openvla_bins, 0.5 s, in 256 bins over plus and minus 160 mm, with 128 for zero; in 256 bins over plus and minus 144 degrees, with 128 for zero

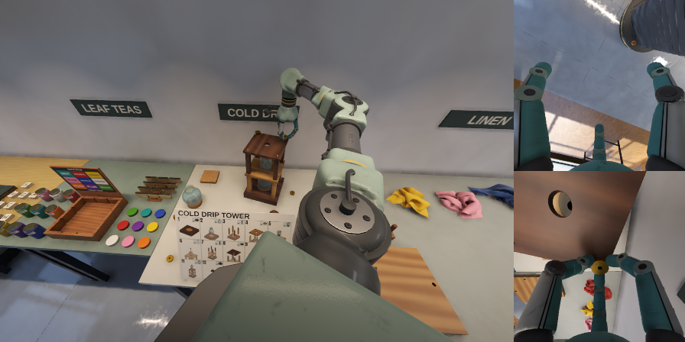R 131 -166 809, 0 73 69, 56 -57 60, 22, tips 0 -17 147, 16 10 146, -17 10 146. L -355 575 -138, 0 73 68, 55 -57 61, 142, tips 0 82 147, 71 -41 147, -71 -41 147. Base. Head -57 43. Camera 774, 0 -73 -69

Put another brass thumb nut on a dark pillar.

128 127 129 128 160 158 12 128 128 128 128 128 128 128 128 128 128 128 128 128 128 128 255 128 128 128 128 128 128 128 128 128 128 128 128 128 128
